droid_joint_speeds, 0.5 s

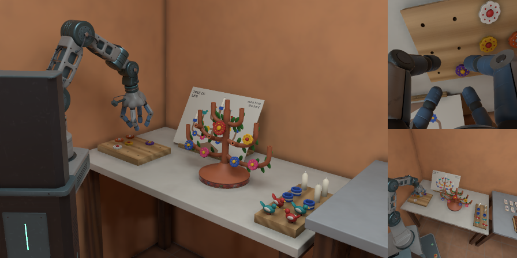R joints -16 57 24 107 0 38 -35, 546 -237 158, 15 -13 -98, 98 -9 17, 53, tips 0 -36 158, 36 0 158, 0 36 157, -36 0 158. Torso joints 575. Base. Camera -1284 -445 712, 95 -2 -30, -2 -100 2

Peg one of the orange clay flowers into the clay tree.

[0.07, -0.57, 0.57, -0.72, 0.00, 0.49, 0.57, 0.67, 0.000, 0.000, 0.000, 0.000, 0.000, 0.000, 0.000, 0.000, 0.000, 0.000, 0.000, 0.000, 0.000, 0.000, 0.000, 0.000]
